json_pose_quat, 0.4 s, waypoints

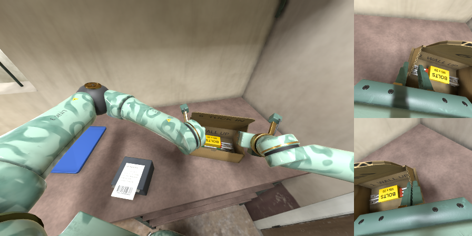R 513 -166 988, 74 5 -67, 4 -100 -3, 2. L 491 64 983, 71 9 -69, 15 -99 3, 24. Base. Head 15 43. Camera 146 22 1378, 70 20 -68, 27 -96 0
{"right": {"position": [0.513, -0.166, 0.988], "rotation": [0.022, -0.914, -0.012, -0.406], "gripper": 0.002}, "left": {"position": [0.491, 0.064, 0.983], "rotation": [0.016, -0.918, -0.072, -0.390], "gripper": 0.024}, "base": [0.000, 0.000, 0.000], "head": [0.270, 0.751]}

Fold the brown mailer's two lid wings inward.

{"right": {"position": [0.513, -0.167, 0.985], "rotation": [0.022, -0.916, -0.010, -0.399], "gripper": 0.000}, "left": {"position": [0.471, 0.063, 1.003], "rotation": [0.014, -0.918, -0.068, -0.390]}, "base": [0.000, 0.000, -0.001]}
